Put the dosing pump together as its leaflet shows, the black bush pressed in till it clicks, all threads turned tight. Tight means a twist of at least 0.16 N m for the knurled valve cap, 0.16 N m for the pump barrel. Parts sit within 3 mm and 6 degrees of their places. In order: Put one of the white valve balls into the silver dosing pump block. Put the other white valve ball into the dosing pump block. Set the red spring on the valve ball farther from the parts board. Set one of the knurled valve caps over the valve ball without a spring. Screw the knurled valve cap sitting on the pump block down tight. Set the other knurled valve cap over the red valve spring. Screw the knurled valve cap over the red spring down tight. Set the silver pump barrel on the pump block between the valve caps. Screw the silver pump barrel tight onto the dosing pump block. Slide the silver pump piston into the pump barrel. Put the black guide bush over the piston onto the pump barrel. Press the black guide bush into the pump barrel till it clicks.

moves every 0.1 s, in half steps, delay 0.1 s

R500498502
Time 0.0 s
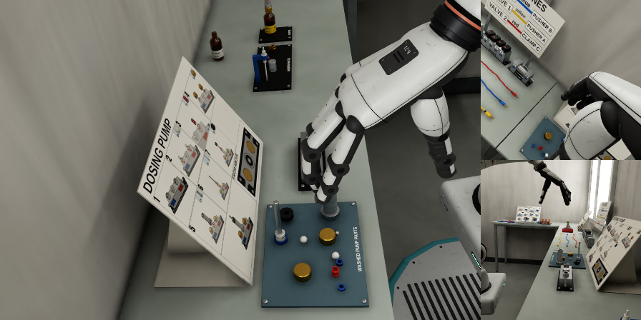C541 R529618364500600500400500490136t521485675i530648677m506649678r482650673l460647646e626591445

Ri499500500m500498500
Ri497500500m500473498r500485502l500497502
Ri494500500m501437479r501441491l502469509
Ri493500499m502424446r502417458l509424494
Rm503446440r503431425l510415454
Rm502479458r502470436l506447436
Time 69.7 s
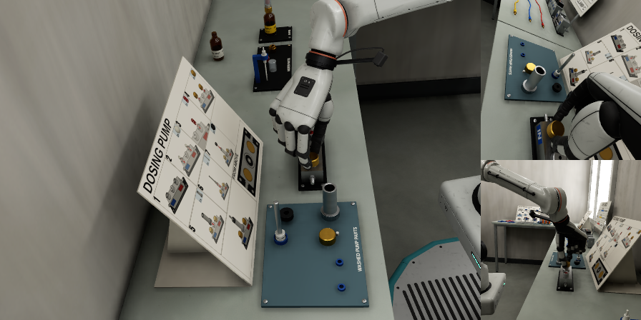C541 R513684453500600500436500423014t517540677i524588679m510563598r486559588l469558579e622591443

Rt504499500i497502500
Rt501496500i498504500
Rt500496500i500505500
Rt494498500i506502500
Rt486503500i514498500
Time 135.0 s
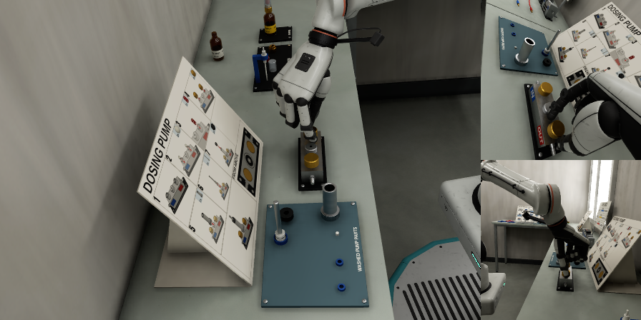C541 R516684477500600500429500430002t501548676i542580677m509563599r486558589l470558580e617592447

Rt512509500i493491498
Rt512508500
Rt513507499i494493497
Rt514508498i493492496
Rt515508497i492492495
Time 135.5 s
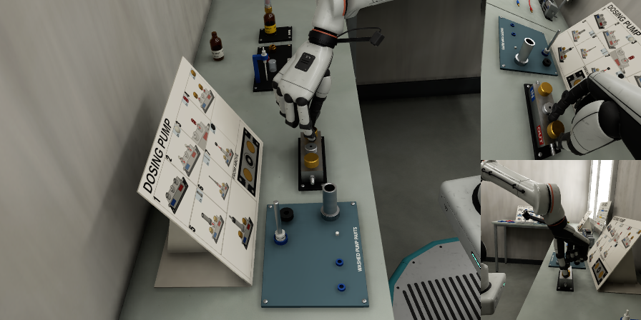C541 R515684477500600500429500429005t506546677i537582678m509563599r486558589l470558580e617592447

Rt516510497i491492496
Rt515511497i491490496
Rt514513496i492489496
Rt512514496
Rt506500499i497501500
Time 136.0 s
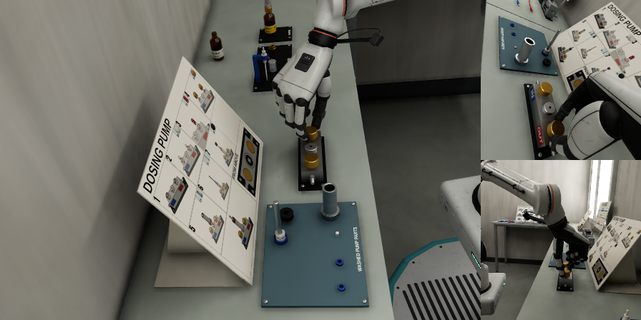C541 R515684477500600500429500429014t521541677i522588678m509563599r486558589l470558580e617592447

Rt503497499i499503500
Rt502496500i499505500
Rt498497500i502503500
Rt489500500i510501500
R500500500t481505500i517495500
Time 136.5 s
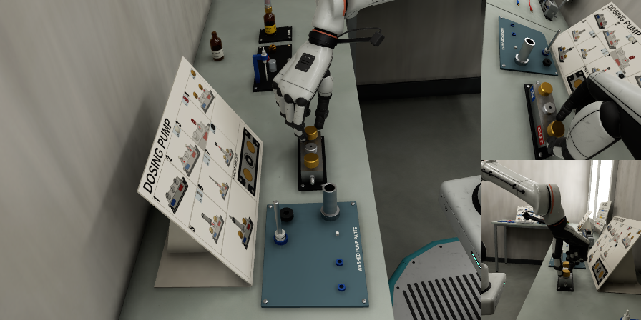C541 R516684477500600500429500429020t522537677i523593678m509563599r486558589l470558580e617592447

Rt480510500i518491500
Rt488510500i511490500
Rt500511500i502491499
Rt508513499i494489497
Rt511513498i493488496
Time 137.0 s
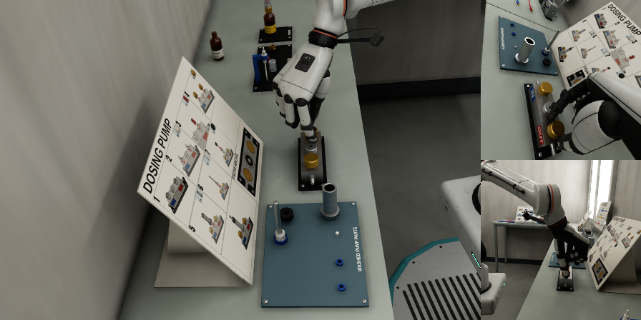C541 R515684477500600500429500430001t502548677i541580678m509563599r486558589l470558580e617592447

Rt512508499i494492497
Rt512507499i494492497
Rt513507499i493493497
Rt514508498i492492496
Rt515509497i491492496
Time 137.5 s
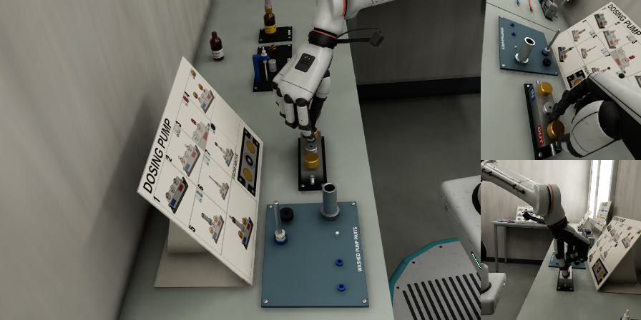C541 R515684477500600500429500429007t507545677i535584678m509563599r486558589l470558580e617592447

Rt516510497i492491496
Rt515512497i493489496
Rt513514496i494488496
Rt511515496i497487496
Rt504499499i497502500
